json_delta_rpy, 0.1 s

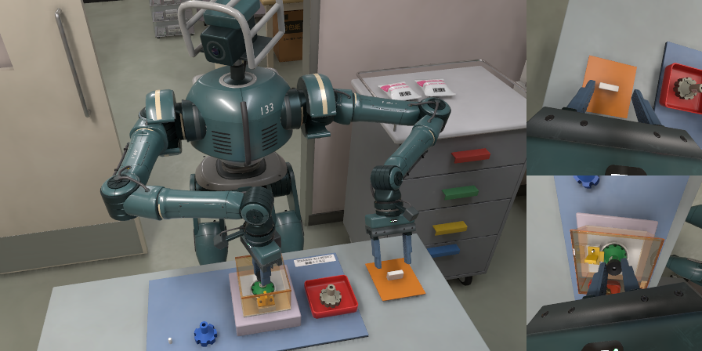R 468 -18 114, 0 1 -100, -95 -32 0, 24. L 444 314 64, 50 -1 -87, 1 -100 1, 66. Base. Camera 1170 -105 927, -79 11 -60, 17 99 -3

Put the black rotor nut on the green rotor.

{"right": {"position": {"x": 0.0, "y": 0.5, "z": 0.0}, "rotation": {"roll": 0.0, "pitch": 0.1, "yaw": -5.3}, "grip": 0.31}}
